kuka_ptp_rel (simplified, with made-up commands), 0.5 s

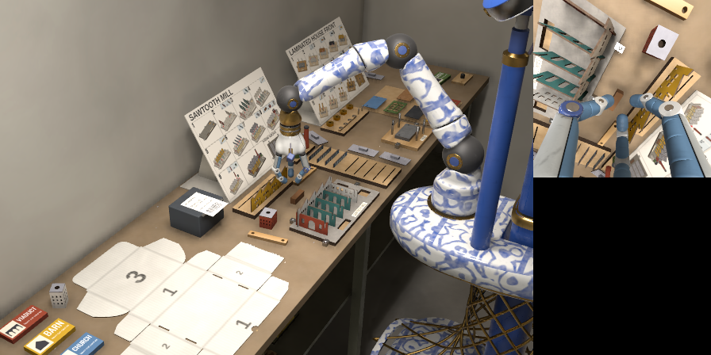R joints 8 35 46 93 -27 65 45, 496 201 96, -3 0 -100, 100 1 -3, 27, tips 0 -22 146, 19 10 146, -18 11 146. Torso joints 515. Base. Camera -367 1712 1180, 45 -72 -53, -85 -53 -1

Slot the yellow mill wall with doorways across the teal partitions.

PTP_REL {A1 -4.33, A2 9.98, A3 -2.36, A4 -16.96, A5 -4.09, A6 6.14, A7 -3.38}
GRIP(27.1)
SET_torso({t1 -0.9})
